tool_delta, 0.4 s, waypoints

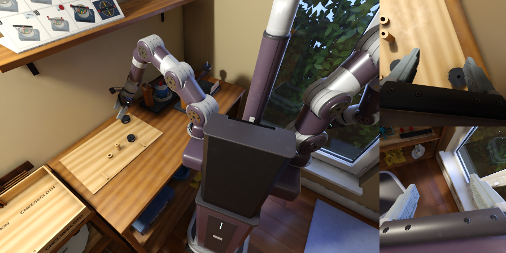R 567 596 628, -15 73 67, 72 -38 58, 94. L -419 703 813, -56 80 -23, -42 -3 91, 80. Base. Camera 848, -1 71 70, 100 2 0

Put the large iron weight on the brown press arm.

R500500500 L446553531469499545500 B500500500
